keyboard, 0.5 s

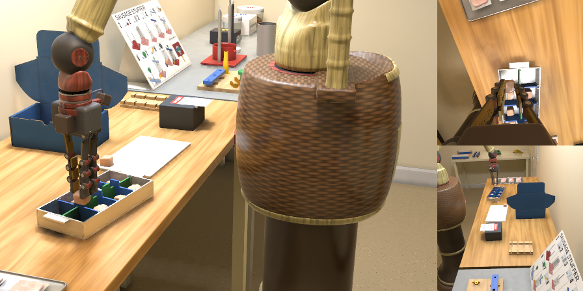R -276 569 1274, 0 100 1, -87 -1 50, 23. Camera 673, 0 35 94, 100 -1 0

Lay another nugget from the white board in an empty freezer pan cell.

> a1 f12 s5 x1
